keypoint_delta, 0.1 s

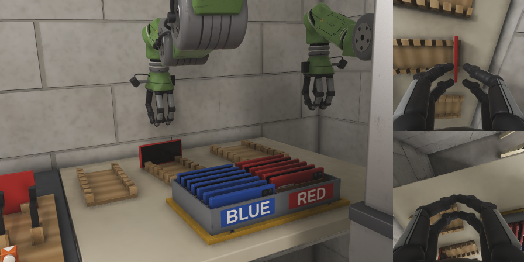R 362 147 1038, 0 100 0, 21 0 -98, 0, tips 18 -7 143, 18 3 144, -18 5 143, -18 -6 143. L -119 169 1039, -6 99 9, -51 -11 86, 16, tips 18 16 147, 18 -16 147, -18 -16 147, -18 16 147. Base. Camera 317, -1 20 98, 100 4 0

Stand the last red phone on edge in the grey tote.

R500499498500500501500500501t500513494i500482489m500482490r500518490 L500505498501500496497499504t500500500i500500500m500500500r500500500 B500500500
